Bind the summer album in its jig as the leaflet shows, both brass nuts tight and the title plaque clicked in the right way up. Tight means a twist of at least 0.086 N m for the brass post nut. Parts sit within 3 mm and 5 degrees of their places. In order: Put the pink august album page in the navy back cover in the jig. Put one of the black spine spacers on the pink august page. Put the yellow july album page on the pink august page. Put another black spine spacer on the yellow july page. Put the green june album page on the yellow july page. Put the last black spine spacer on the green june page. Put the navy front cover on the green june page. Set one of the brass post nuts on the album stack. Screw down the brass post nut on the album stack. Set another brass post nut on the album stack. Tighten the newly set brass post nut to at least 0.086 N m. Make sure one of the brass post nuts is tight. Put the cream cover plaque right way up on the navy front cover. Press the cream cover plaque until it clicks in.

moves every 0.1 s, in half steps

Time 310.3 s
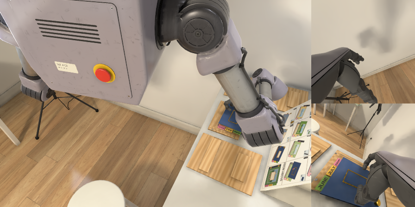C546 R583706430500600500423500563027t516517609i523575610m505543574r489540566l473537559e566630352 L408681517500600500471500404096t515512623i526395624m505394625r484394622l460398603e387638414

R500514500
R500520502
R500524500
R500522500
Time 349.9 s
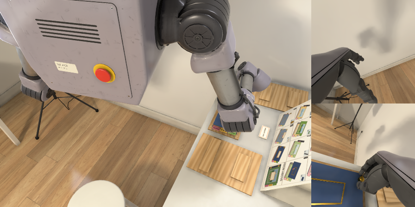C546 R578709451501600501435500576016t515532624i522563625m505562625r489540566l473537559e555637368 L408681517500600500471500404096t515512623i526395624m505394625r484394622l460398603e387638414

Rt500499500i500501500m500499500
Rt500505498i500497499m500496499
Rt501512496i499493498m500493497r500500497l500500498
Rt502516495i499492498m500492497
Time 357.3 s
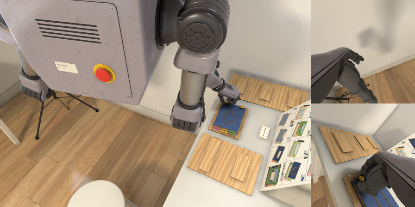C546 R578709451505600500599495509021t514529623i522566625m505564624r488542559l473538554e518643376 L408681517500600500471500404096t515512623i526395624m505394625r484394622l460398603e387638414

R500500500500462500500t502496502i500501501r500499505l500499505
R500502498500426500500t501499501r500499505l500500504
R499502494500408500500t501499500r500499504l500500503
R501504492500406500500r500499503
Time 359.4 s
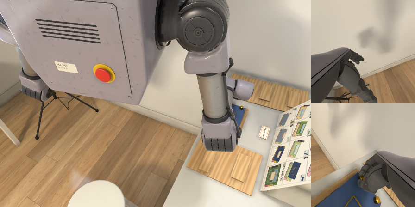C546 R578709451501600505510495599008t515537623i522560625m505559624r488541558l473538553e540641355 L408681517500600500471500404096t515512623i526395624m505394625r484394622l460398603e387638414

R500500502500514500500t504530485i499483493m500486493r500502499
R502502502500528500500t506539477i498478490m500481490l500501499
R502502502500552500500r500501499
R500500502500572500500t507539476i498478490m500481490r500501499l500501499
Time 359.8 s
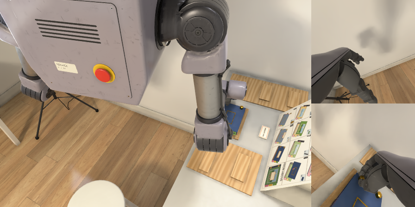C546 R577709451501600504537495593006t513538623i522559624m505558624r488542557l472539552e534642356 L408681517500600500471500404096t515512623i526395624m505394625r484394622l460398603e387638414

R500500502500582498500l500501499
R502502502500584498500t510539476
R502502502500586498500
R502500502498584498500
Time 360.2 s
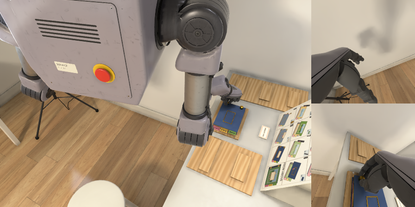C546 R577709451504600503584495555005t511538622i521558624m505559624r488543556l472540551e522644363 L408681517500600500471500404096t515512623i526395624m505394625r484394622l460398603e387638414

R504500501498586498500
R504500501500578498500t510531485i499484493m500485492
R504500499500552498500t504511496i500495498m500495498
R504500497500524500500t501500500i500501500m500500499
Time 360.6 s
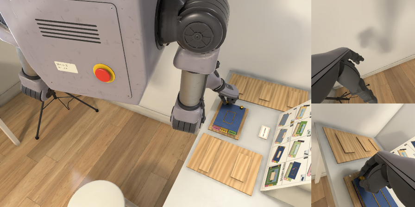C546 R577709452506600501599494512007t509537623i521557624m505559624r488543556l472540551e518643375 L408681517500600500471500404096t515512623i526395624m505394625r484394622l460398603e387638414

Rt501500500i500502500m500501500
R502500498498502500500t502501500
R502500498498502500500t501501499i500501500m500501500
Rt501499499i500503500m500503500
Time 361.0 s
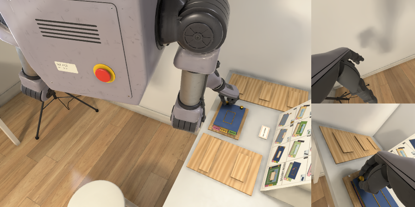C546 R578709451505600500599495509011t510534623i522560624m505560624r488543556l472540551e518643376 L408681517500600500471500404096t515512623i526395624m505394625r484394622l460398603e387638414

R500500500500502500500t502494500i501507501m500505501r500499503l500499502
R500500500t504493501i501507501r500499505l500499504
Rt505494502i500504501r500499505l500499504
Rt503497501i500500501r500499505l500499505
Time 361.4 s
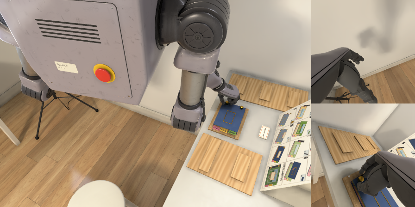C546 R578709451505600500599495509023t514528624i522567625m505565625r488542561l473539555e518643376 L408681517500600500471500404096t515512623i526395624m505394625r484394622l460398603e387638414

Rt502498501i500499500m500501500r500499505l500499504
Rt502499501r500499504l500499504
R500502500500496500500r500499503
R500502500500468500500
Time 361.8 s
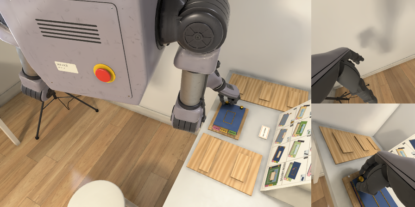C546 R578709451505600500599495510023t515528624i522566625m505566625r489541565l473538559e518643376 L408681517500600500471500404096t515512623i526395624m505394625r484394622l460398603e387638414

R498502500500438500500
R497504496500424500500
R499504494500422500500
R501504494500422500500
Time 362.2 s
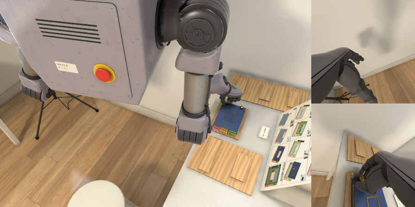C546 R578709452504600503578495562021t517529624i522566625m505566625r489540566l473538559e521644365 L408681517500600500471500404096t515512623i526395624m505394625r484394622l460398603e387638414

R501504494500422500500t498498500
R501504494500422500500
R501504494500420500500t497497500
R503502495500420500500t496496501
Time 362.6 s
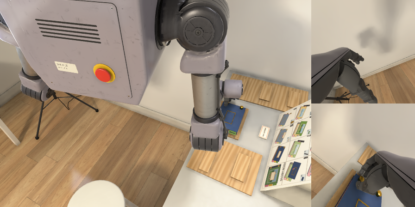C546 R578709451502600504533495594021t517530624i522566625m505566625r489540566l473538559e531643357 L408681517500600500471500404096t515512623i526395624m505394625r484394622l460398603e387638414

R503502495500424502500t497498501i500498500m500499501
R502502498500452502500t498502500i500495500m500496500
R500502498502482500500t499503500
Rt500504499i500498499m500498499
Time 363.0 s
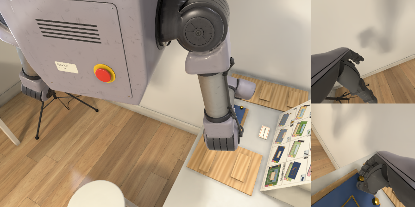C546 R578709451501600505505495600017t515530624i522562625m505563625r489540566l473538559e541641356 L408681517500600500471500404096t515512623i526395624m505394625r484394622l460398603e387638414

R500502500500498502500t501510498i500497499m500497499r500500498l500500498
Rt502515496i500494498m500494498r500500497
R500502500500500500500t502516495i499493498m500493498r500500497l500500497
Rt501512496m500496498r500500497
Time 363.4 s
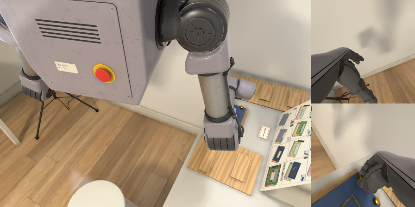C546 R578709451500600505504495600008t515537623i522561625m505559624r489540563l473538557e542641356 L408681517500600500471500404096t515512623i526395624m505394625r484394622l460398603e387638414

R500500502r500500497l500500498
Rt501512496i499493498m500496498l500500498
Rt501513496i499492498r500500497l500500498
Rm500495499l500501498
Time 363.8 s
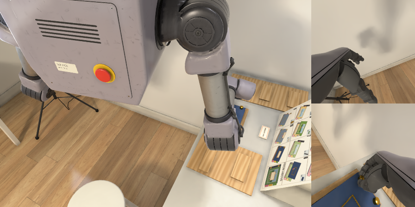C546 R578709451500600505505495600008t515537623i522561625m505559624r489540560l473538555e542641356 L408681517500600500471500404096t515512623i526395624m505394625r484394622l460398603e387638414

hold
Rr500501498l500501498
hold
R500502500500502500500t502518493i499490497m500494497l500501498
R500502500500514500500t504532484i499483493m500487493r500502499
R500502502500532500500t506541476i498478490m500482490
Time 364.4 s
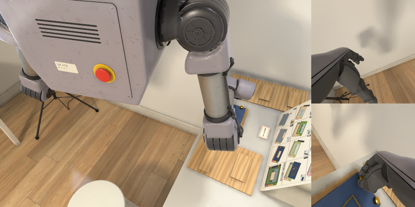C546 R578709451500600505509495600007t515537623i522560625m505558624r488542557l472540551e540641355 L408681517500600500471500404096t515512623i526395624m505394625r484394622l460398603e387638414

R500502502500556500500t506540476i498477489r500501499
R500502502500578498500t508541475i498476489m500482490
R499502504500588498500r500500499
R501500504500590498500
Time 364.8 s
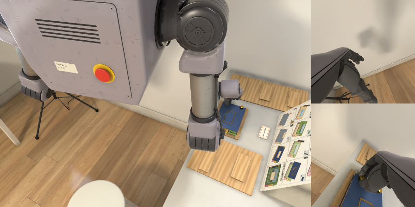C546 R577709451502600504556495583005t509538623i521558624m505558624r488543556l472540551e527643359 L408681517500600500471500404096t515512623i526395624m505394625r484394622l460398603e387638414

R502502502500590498500
R502502500500592498500t516541475i498481491m500481489
R502500500500590500500t519541475
R502500500500582500500t516532484i499485493m500485492
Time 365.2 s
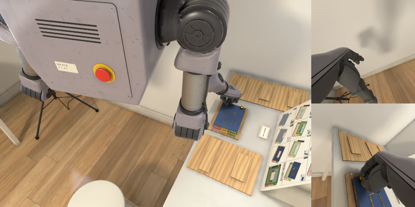C546 R578709452505600502595495531002t505540622i521556624m505557624r488543556l472540551e519644370 L408681517500600500471500404096t515512623i526395624m505394625r484394622l460398603e387638414

R500498502500556498500t506511497i500495498m500495498
R499498508500524500500t498495501i500499499m500506503
R493500509500508502500i500503501m500504502
R495500507500506502500t498493501i500503501m500504501
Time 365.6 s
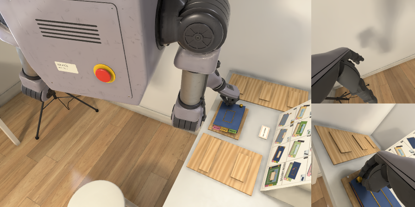C546 R578709451506600500600494505000t505542621i521556624m505556623r488543556l472540551e518643377 L409681517500600500471500404096t515512623i526395624m505394625r484394622l460398603e387638414

hold
Rt501495501i500503500m500504500
Rt504490501i501507500m500507501r500499503l500499502
Rt508489502i501509500r500498506l500499504
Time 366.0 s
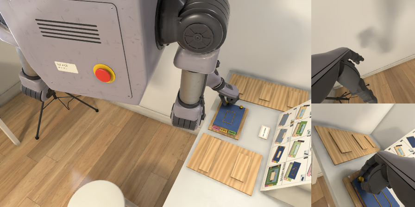C546 R578709452505600500600495503010t505535622i522560624m505560624r488543556l472540551e518643378 L408681517500600500471500404096t515512623i526395624m505394625r484394622l460398603e387638414

Rt509492502i501506501r500497507l500499504
R500500500500492500500t506498502i500501501r500499506l500499505
R500502500500460500500t504501501r500500504l500499504
R498502498500428500500t503502500r500500503
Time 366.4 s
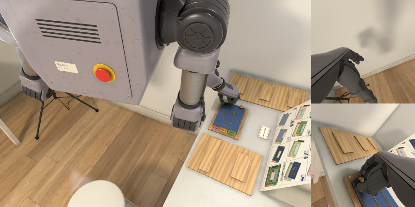C546 R578709452505600500599495515024t513527625i522566625m505565625r489540564l473538557e518643375 L408681517500600500471500404096t515512623i526395624m505394625r484394622l460398603e387638414

R497504494500408500500t503502500l500499502
R499504494500406500500
R501502496500404500500l500500501
R501502494500404500500t499498501
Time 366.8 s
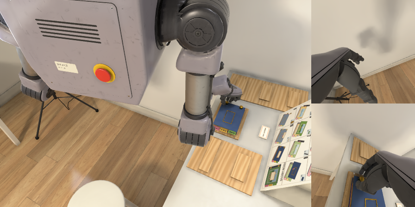C546 R577709452504600503574496567020t518531624i522566625m505565625r489540566l473537559e524644361 L408681517500600500471500404096t515512623i526395624m505394625r484394622l460398603e387638414

R501502494500406500500t498497501
R501502496500410502500t497499501i500498500m500499501
R502502498502444502500t497501501i500495500m500496501
R502502498502476502500t497501500
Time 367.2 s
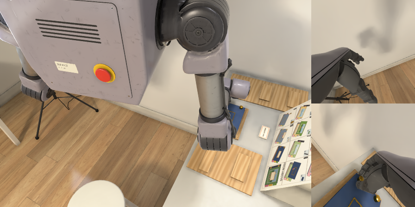C546 R578709452502600504519496598019t517531624i522565625m505565625r489540566l473538560e538642356 L408681517500600500471500404096t515512623i526395624m505394625r484394622l460398603e387638414

Rt499505499i500497499m500498499
Rt500511497i500495499m500496498r500500498l500500498
Rt501516495i499493498m500494497r500500497
R500502500t501517494i499492497m500493497l500500497
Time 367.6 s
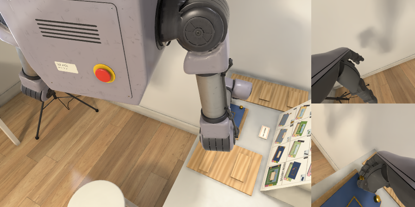C546 R577709451501600504515495599009t515536624i522560625m505560624r489540564l473538558e538642356 L408681517500600500471500404096t515512623i526395624m505394625r484394622l460398603e387638414

Ri499491497r500500497
Rm500495498r500500497l500500498
Rl500500498
Rr500500497l500500498
